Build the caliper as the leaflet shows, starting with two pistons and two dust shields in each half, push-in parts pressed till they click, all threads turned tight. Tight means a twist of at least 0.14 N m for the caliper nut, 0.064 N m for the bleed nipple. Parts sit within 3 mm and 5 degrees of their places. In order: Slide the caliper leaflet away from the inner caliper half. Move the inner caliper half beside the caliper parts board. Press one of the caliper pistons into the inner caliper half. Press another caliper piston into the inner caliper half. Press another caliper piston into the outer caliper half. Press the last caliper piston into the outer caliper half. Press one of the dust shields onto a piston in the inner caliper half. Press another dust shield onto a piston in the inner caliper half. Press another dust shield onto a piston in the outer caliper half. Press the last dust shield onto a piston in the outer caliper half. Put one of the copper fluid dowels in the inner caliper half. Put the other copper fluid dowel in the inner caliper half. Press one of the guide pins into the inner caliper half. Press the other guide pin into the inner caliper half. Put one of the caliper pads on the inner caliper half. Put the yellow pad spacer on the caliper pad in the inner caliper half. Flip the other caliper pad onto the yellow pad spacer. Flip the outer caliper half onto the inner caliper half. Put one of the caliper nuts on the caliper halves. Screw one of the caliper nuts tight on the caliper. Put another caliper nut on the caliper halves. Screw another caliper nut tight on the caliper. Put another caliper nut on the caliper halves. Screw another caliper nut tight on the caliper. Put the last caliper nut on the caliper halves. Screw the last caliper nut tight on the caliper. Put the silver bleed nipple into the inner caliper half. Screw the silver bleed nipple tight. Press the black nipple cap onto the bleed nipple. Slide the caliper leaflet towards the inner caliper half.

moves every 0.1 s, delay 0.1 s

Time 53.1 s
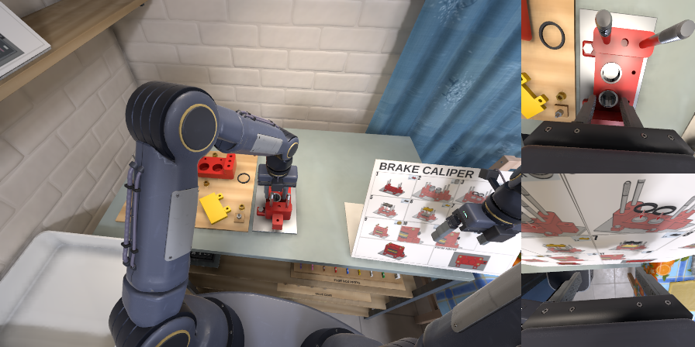C550 R624636308500600500599500489100e575534264 L514655356499600500600501491044e473546313 E512550

hold
hold
hold
hold
L500502499
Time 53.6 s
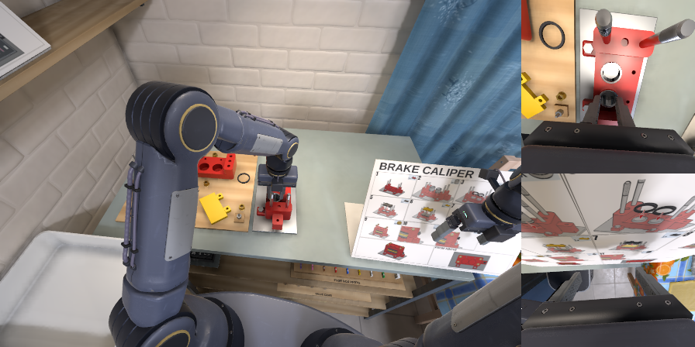C550 R624636308500600500599500489100e575534264 L514655356499600500600501491027e473546313 E512550

L500507499
L499512499
L498513500
L498515500
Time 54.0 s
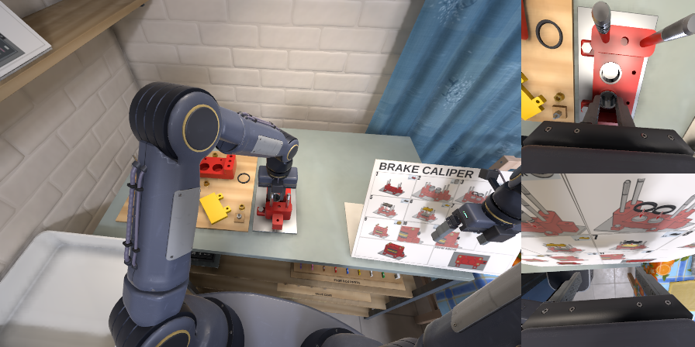C550 R624636308500600500599500489100e575535265 L514657356500600500600500491027e473547314 E512550

L498516500
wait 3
L498517500
hold
hold
L498507500499500501527
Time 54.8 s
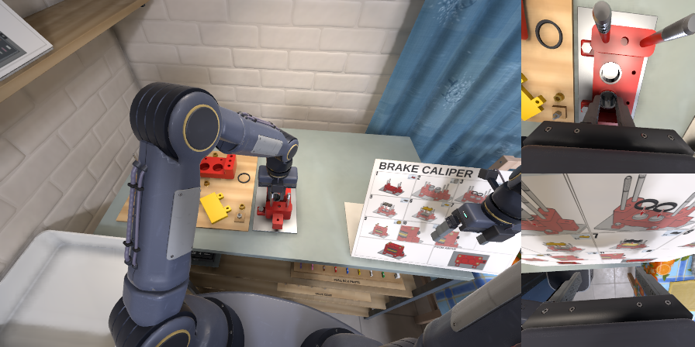C550 R624636308500600500599500489100e575535265 L515657357500600500600500491027e473547315 E512550

L494496499
L478489498500499500500
L461484496501498500500
L449487495501497500500
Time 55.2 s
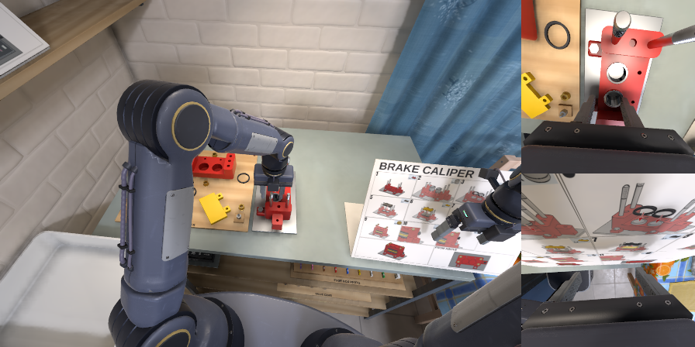C550 R624636308500600500599500489100e574534264 L506653355499600500600501493054e467543311 E512550

L447494495500497500500
L445498496
L444498495500498500500
L445498495500497500500
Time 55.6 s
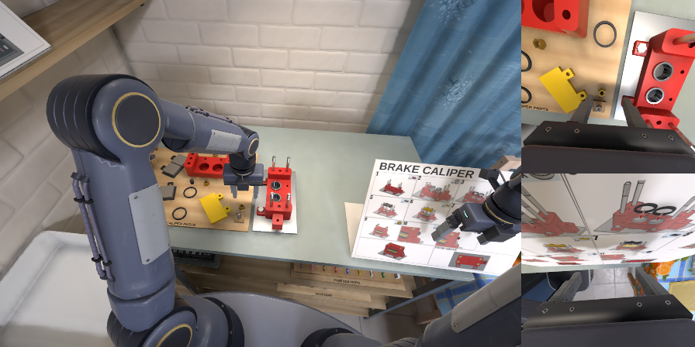C550 R624636308500600500599500489100e575534264 L484651354500600500600500496054e454539306 E512550

L444498495500497500500
L444498495500497500500
L445498495500497500500
L446498495500497500500
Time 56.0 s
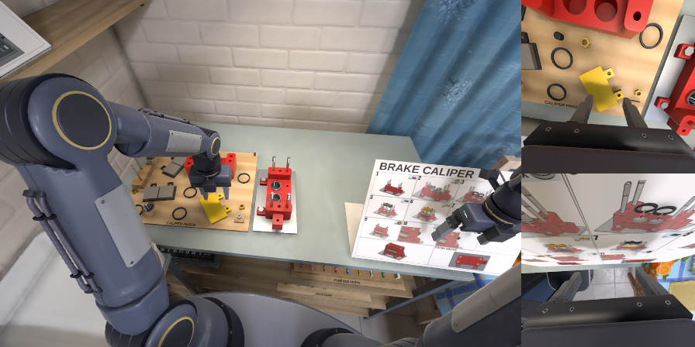C550 R624636308500600500599500489100e575534264 L459651353500600500600500501054e442537300 E512550

L446499495500498501500
L444498495500498501500
L445498495500497500500
L446498495500497500500
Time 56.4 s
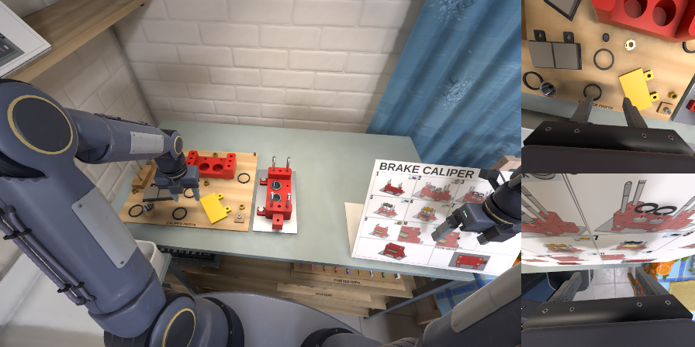C550 R624636308500600500599500489100e575534264 L439650352500600500600500504054e434537296 E512550

L446498495500497500500
L448498496
L450499495500498500500
L463505496500498501500
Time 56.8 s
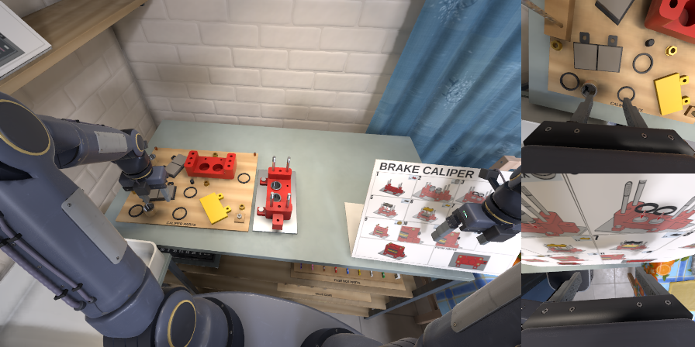C550 R624636308500600500599500489100e575534264 L418650351501600500600499507054e429538294 E512550

L476509498
L491508499
L497503499
hold
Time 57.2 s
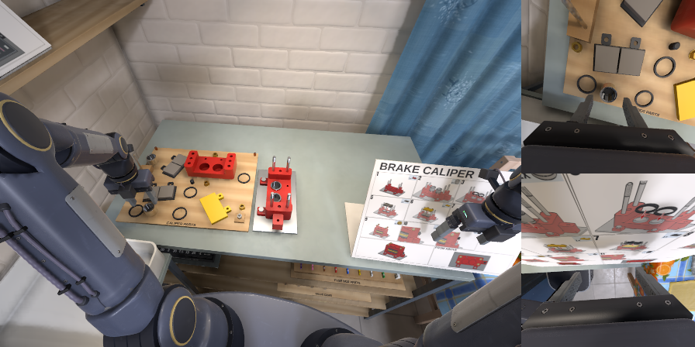C550 R624636308500600500599500489100e575534264 L411652351500600500600500508054e428540297 E512550

hold
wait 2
L501499499
hold
hold
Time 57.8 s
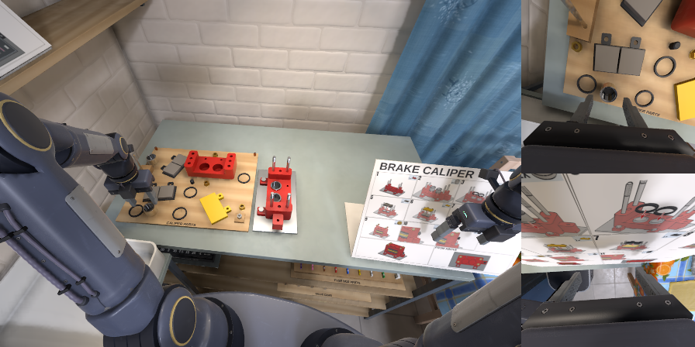C550 R624636308500600500599500489100e575534264 L411652351500600500600500508054e428539296 E512550

hold
L501507500
L501515500
L500519500
L500517499
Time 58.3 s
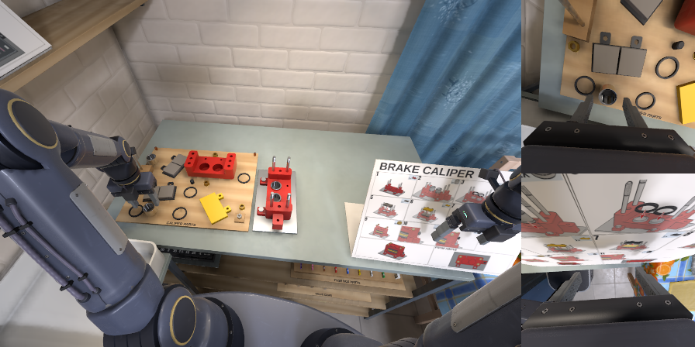C550 R624636308500600500599500489100e575534264 L412658351500600499600500508054e428541300 E512550

L500511499
hold
hold
L500499499501499499460
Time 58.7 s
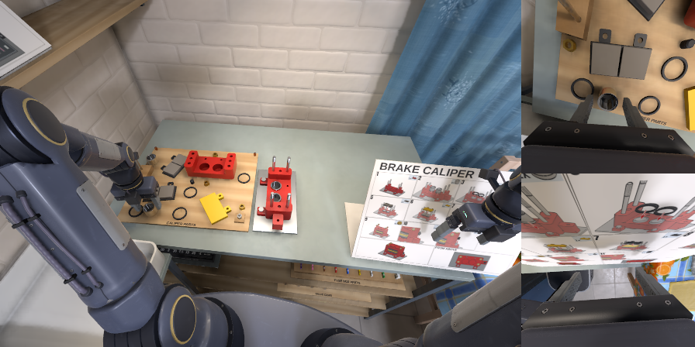C550 R624636308500600500599500489100e575534264 L412660351500600500600500508054e427542302 E512550

L500499499501500499460
L500499499500500500460
hold
hold
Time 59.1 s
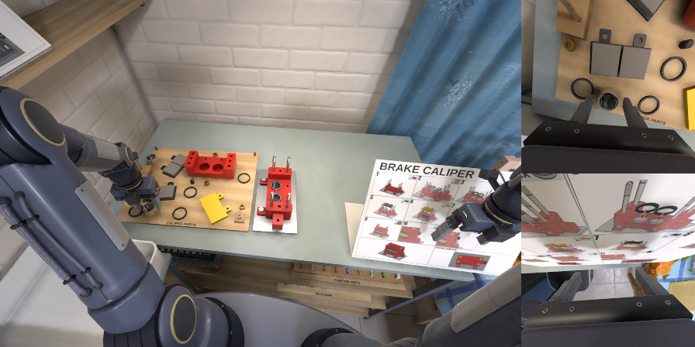C550 R624636308500600500599500489100e575534264 L412660351500600500600500509041e427542302 E512550

L500499499500500500460
hold
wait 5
L504490503500496500500
L509480509500491500500
